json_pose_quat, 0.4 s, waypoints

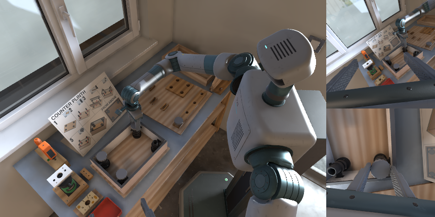R 567 -247 127, 1 0 -100, 61 -79 0, 55. L 506 322 546, 44 -80 -41, -90 -38 -21, 128. Base. Camera 383 482 1205, 2 -62 -78, -100 -4 0
{"right": {"position": [0.567, -0.247, 0.127], "rotation": [0.002, 0.946, 0.323, 0.003], "gripper": 0.055}, "left": {"position": [0.506, 0.322, 0.546], "rotation": [0.222, 0.668, -0.508, 0.496], "gripper": 0.128}, "base": [0.000, 0.000, 0.000]}

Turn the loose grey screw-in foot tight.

{"right": {"position": [0.566, -0.248, 0.126], "rotation": [-0.002, 0.973, -0.230, 0.003], "gripper": 0.050}, "left": {"rotation": [0.221, 0.668, -0.509, 0.496]}}
